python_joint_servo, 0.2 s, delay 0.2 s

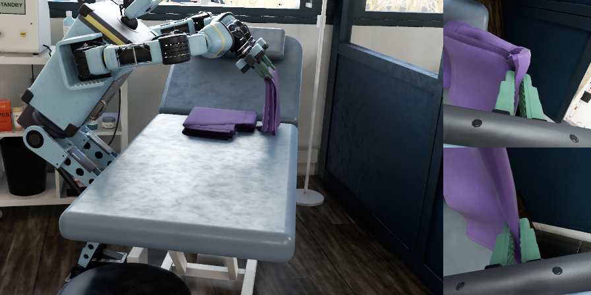R joints 139 16 -93 82 58 -74 -19, 711 -47 952, 73 0 -68, 68 0 73, 10. L joints 142 29 -98 90 62 -69 -21, 711 135 950, 73 1 -68, 68 0 73, 8. Torso joints 267. Base. Camera 806 -2128 1358, -12 94 -32, 99 14 4
right.servo_j([2.419, 0.280, -1.625, 1.433, 1.018, -1.297, -0.328])
right.gripper.move(0.010)
left.servo_j([2.480, 0.502, -1.714, 1.572, 1.074, -1.205, -0.369])
left.gripper.move(0.008)
torso.move(0.267)
base.move(0.000, 0.000, 0.000)

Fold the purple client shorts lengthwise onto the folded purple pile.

right.servo_j([2.368, 0.294, -1.667, 1.485, 0.943, -1.264, -0.250])
right.gripper.move(0.006)
left.servo_j([2.424, 0.517, -1.749, 1.624, 0.980, -1.172, -0.290])
left.gripper.move(0.006)
